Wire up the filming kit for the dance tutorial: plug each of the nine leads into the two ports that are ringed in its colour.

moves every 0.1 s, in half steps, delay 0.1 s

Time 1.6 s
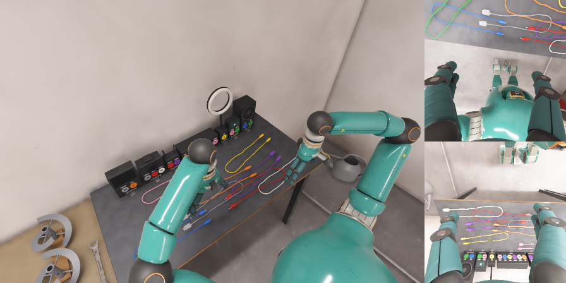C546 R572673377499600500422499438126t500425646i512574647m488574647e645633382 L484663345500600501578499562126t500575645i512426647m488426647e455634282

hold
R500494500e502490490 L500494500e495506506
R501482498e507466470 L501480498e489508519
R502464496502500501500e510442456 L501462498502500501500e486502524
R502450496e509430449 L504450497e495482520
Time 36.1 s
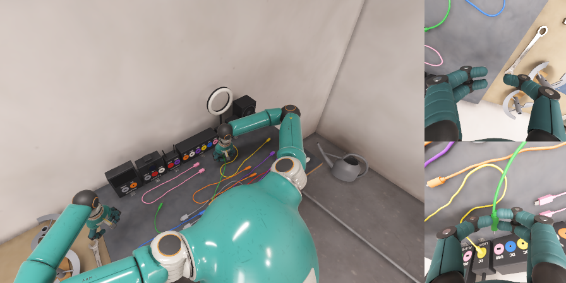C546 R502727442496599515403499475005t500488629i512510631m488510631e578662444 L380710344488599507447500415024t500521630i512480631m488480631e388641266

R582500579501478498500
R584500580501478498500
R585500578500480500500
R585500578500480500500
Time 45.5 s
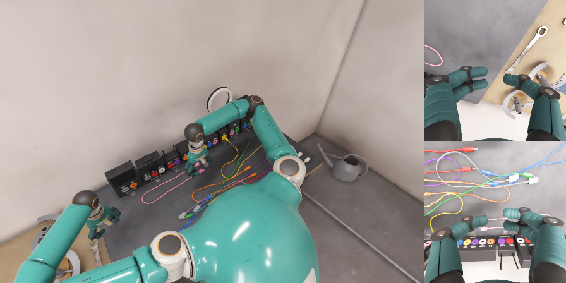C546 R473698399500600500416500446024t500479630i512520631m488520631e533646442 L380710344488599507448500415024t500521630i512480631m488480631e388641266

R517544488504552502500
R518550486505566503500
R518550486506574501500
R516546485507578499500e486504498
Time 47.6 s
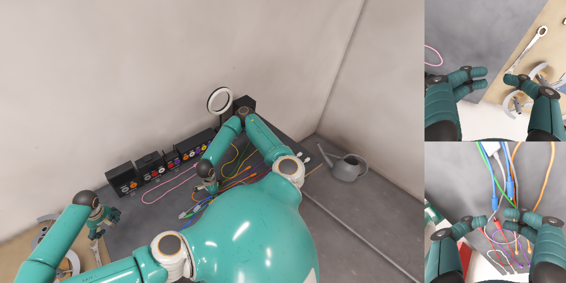C546 R489732387516599506469500595024t500479630i512520631m488520631e525659441 L380710344488599507448500415024t500521630i512480631m488480631e388641266

R503536495493502519500
R505542494494502517500
R504538495496502514500
R501532498
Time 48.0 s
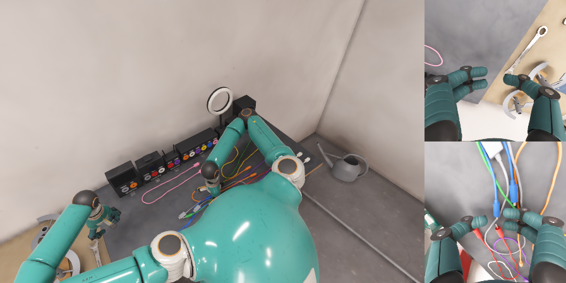C546 R489739386507600502471500596024t500479630i512520631m488520631e530664443 L380710344488599507447500415024t500521630i512480631m488480631e388641266

R500526500
R500516500
R501504498
R502500490
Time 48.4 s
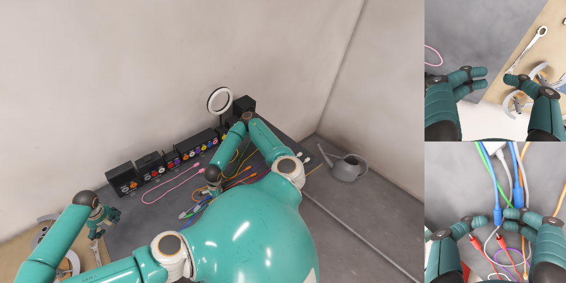C546 R489744386504600501471500596024t500479630i512520631m488520631e531669443 L380710344488599507448500415024t500521630i512480631m488480631e388641266

R505500480
R507500477
R506498478
R504496486
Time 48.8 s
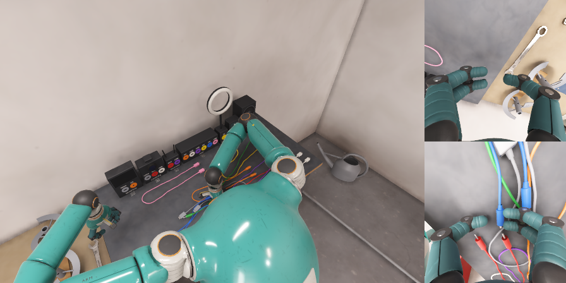C546 R490744383504600501471500596024t500479630i512520631m488520631e529670443 L380710344488599507448500415024t500521630i512480631m488480631e388641266

R501490498
R498476504501504498500
R497462505501510494500
R495460506502520487500
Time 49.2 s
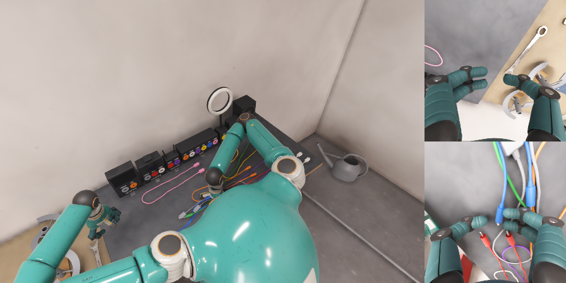C546 R491741381504600501472500596024t500479630i512520631m488520631e528668442 L380710344488599507448500415024t500521630i512480631m488480631e388641266

R490464506504530482500e476468491
R492472503503526484500
R495480502501516489500
R499490502501508494500
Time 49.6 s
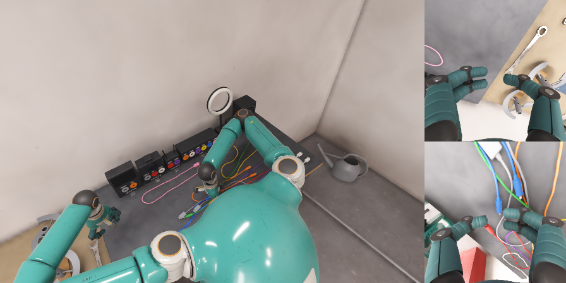C546 R489733383515599502489500599024t500479630i512520631m488520631e524662441 L380710344488599507448500415024t500521630i512480631m488480631e388640266

R499496502
hold
hold
hold
R497520505500492500500
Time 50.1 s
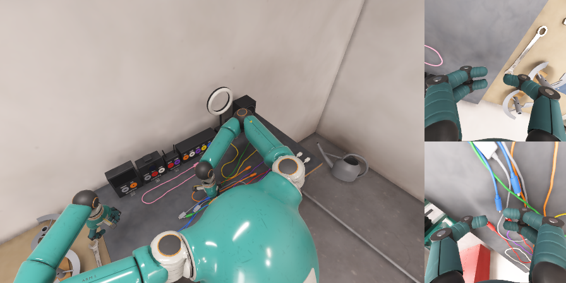C546 R489732383518598501493500600024t500479630i512520631m488520631e523661441 L380710344488599507448500415024t500521630i512480631m488480631e388640266

R497540512500482500500
R498546510500484500500
R499542506499490502500
R499534502
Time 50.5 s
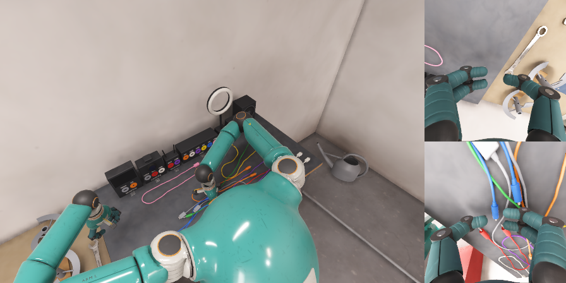C546 R489740385517598503483500599024t500479630i512520631m488520631e523666441 L380710344488599507448500415024t500521630i512480631m488480631e388640266

R500528500500498500500
R499516502
R500506500
R501504494
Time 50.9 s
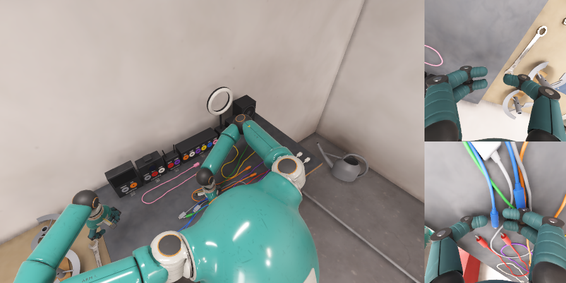C546 R489744385517599503482500598023t500479630i512519630m488520631e523669440 L380710344488599507448500415024t500521630i512480631m488480631e388640266

R502504486
R503504484
R503504484
R502506490
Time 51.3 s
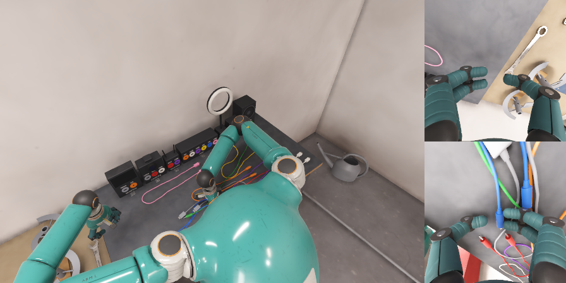C546 R489745382517599503482500598024t500479630i512520631m488520631e522670440 L380710344488599507448500415024t500521630i512480631m488480631e388640266

R502508496t500505500i500496500m500496500
R501508498i500495500m500495500
Rt500505500m500495500
R501506498t500503500i500496501m500495500
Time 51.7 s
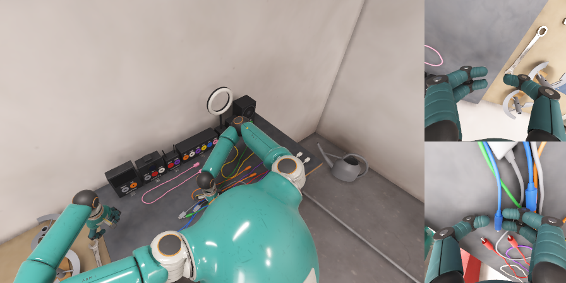C546 R489746382517599504482499598017t500483630i512518630m488517631e521671439 L380710344488599507448500415024t500521630i512480631m488480631e388640266

Rt500502500i500496501m500495500
R502506496t500502500i500496501m500495500
Rt500503500i500496501m500495500
R502506496t500503500i500496501m500498500
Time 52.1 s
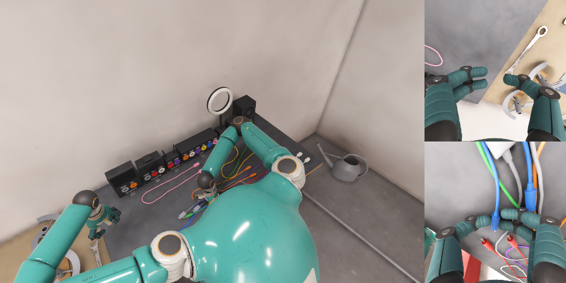C546 R489746382516599504482499598011t500486630i512516629m488512631e521671439 L380710344488599507448500415024t500521630i512480631m488480631e388640266

Rt500499500m500501500
Rt500506496i500495499m500494497
Rt500513491i500490496m500487493 L500500500
Rt500518486i500485492m500483489
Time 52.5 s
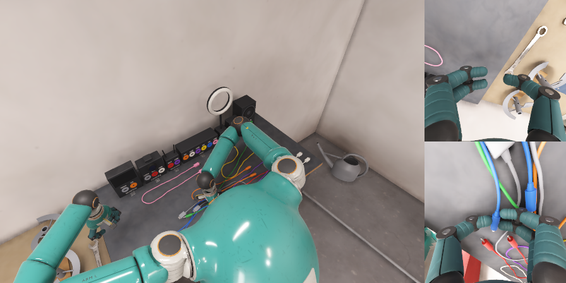C546 R489746382516599504482499598008t500488629i512515629m488511631e521671439 L380710344488599507448500415024t500521630i512480631m488480631e388640266

Rt500517488m500483490
hold
Rt500517488i500487494
hold
hold
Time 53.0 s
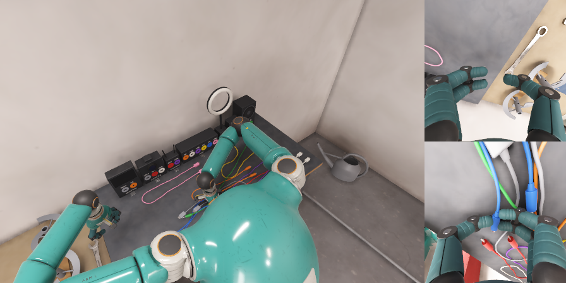C546 R489746382517599504482499598005t500489629i512513628m488510630e521671439 L380710344488599507447500415024t500521630i512480631m488480631e388640266

hold
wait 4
R503482499
R505460504498498499500
R512442521498490499500t500516488i500488494m500483491
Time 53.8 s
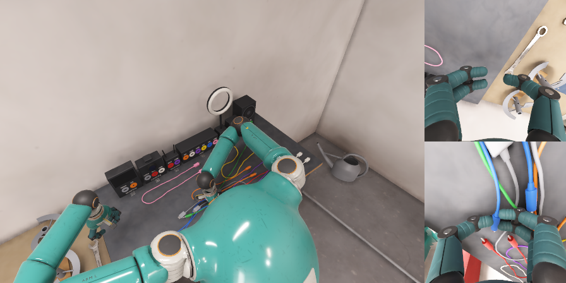C546 R489745381517599503482500598005t500489629i512512628m488510630e521671439 L380710344488599507448500415024t500521630i512480631m488480631e388640266

R521434539498480499500t500513491i500491496m500486493
R534436560496468500500
R544446580494458499500e601444526
R550468595495450497500t500513491
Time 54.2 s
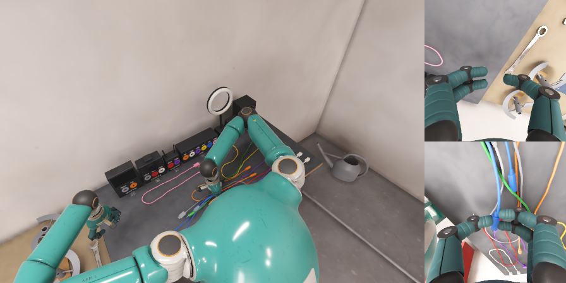C546 R494732390516599504468501595005t500489629i512512629m488510631e531660444 L380710344488599507447500415024t500521630i512480631m488480631e388640266

R555488599495444497500
R556498602495440497500t500514490i500490495
R556500602495438496500t500516489i500488494m500484491
R556500602496434494500t500517487i500487493m500483490
